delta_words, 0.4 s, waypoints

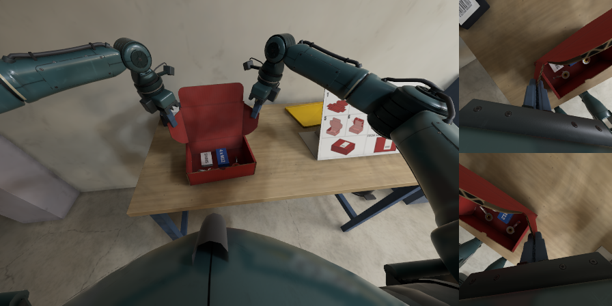R 93 302 489, -18 98 10, 53 1 85, 2. L -193 301 433, 13 98 16, 80 -1 -59, 2. Base. Head -5 46. Camera 495, 0 72 69, 100 0 0

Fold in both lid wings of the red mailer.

R left 16 up 2 near 16 tipnear 1 cw 28 close 2 L right 21 near 9 ccw 28 close 2 B500500500
